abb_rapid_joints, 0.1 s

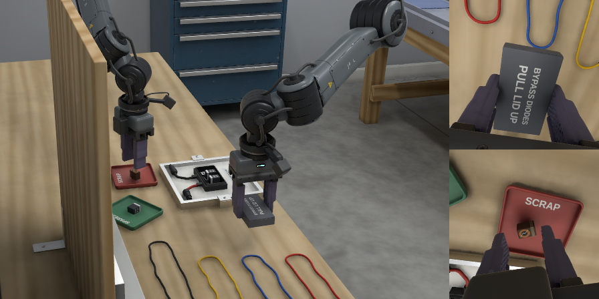R joints -3 47 -42 97 -50 -48 134, 248 -298 61, -1 -2 -100, -64 -77 2, 40. L joints 25 -1 -36 55 -46 -71 -72, 455 16 92, 0 0 -100, 49 -87 0, 53. Torso joints 755. Base. Camera 1694 175 818, -89 -16 -43, -19 98 4
T_ROB_R: MoveAbsJ [-3.2,47.2,-41.5,96.8,-49.8,-48.4,134.0], vmax, fine, tool0;
T_ROB_R: g_MoveTo 39.8;
T_ROB_L: MoveAbsJ [25.3,-1.3,-36.4,54.8,-46.3,-70.6,-71.8], vmax, fine, tool0;
T_ROB_L: g_MoveTo 53.1;
Set_torso [754.6];
Set_base [0.0,0.0,0.0];

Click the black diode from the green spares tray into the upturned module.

T_ROB_R: MoveAbsJ [0.8,37.8,-36.2,91.4,-63.7,-59.6,152.0], vmax, fine, tool0;
T_ROB_L: MoveAbsJ [25.3,-1.3,-36.4,54.9,-46.4,-70.7,-71.7], vmax, fine, tool0;
T_ROB_L: g_MoveTo 43.2;
Set_base [-0.1,0.0,0.0];
